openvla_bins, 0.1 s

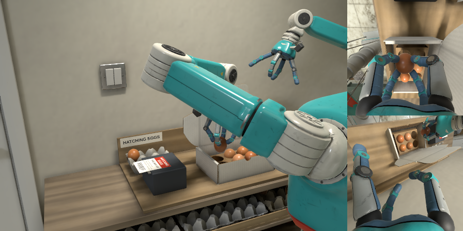R 356 -146 1120, -43 90 9, -74 -41 53, 126, tips 0 -90 114, 20 0 123, 0 92 112, -20 0 123. L 152 79 1002, 2 95 31, -92 -10 37, 34, tips 0 24 122, 24 0 122, 0 -23 121, -23 0 121. Camera 1387, -3 -95 -31

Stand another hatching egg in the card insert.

128 128 128 128 128 128 255 128 128 128 128 128 128 128 128 128 128 128 128 131 133 130 128 128 128 38 128 128 128 128 128 128 128 128 128 128 128 128
